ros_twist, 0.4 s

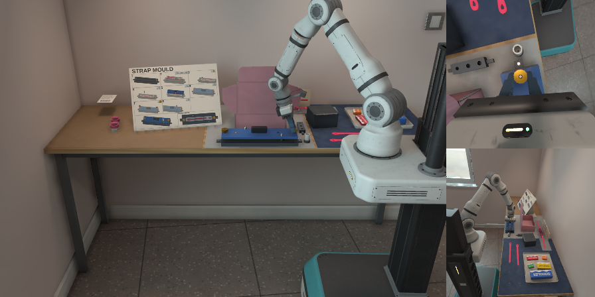R 322 -337 63, -34 4 -94, 11 99 1, 27. Base. Camera 535 1388 839, 5 -89 -45, -100 -5 -1

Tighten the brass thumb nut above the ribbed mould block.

twist: {linear: {x: 0.000, y: 0.000, z: 0.000}, angular: {x: 0.00, y: 0.00, z: 0.01}}
gripper: {position: 0.037}
cmd_vel: {linear: {x: 0.000, y: 0.000}, angular: {z: 0.000}}
